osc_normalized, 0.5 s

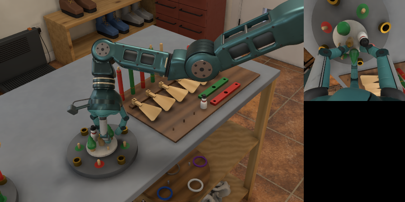R 382 469 53, -1 3 -100, 82 -58 -3, 32, tips 0 -24 152, 21 12 153, -21 12 152. Base. Camera -298 685 690, 70 -38 -60, -51 -86 -5

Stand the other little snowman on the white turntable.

[0.000, -0.061, 0.272, -0.006, 0.006, -0.091, 0.55, 0.000, -0.008, -0.001, 0.000, 0.000, 0.000, 0.000, 0.000, 0.000, 0.000, 0.000, 0.000]
